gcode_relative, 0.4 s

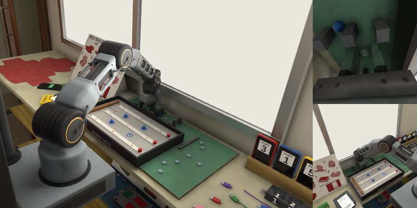R 603 199 25, 0 0 -100, -100 -1 0, 27. Base. Camera -227 -667 698, 63 62 -47, 72 -69 6

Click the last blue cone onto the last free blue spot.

G91 G1 X0.0 Y0.1 Z10.9 A-0.1 B0.0 C0.5 S23.7
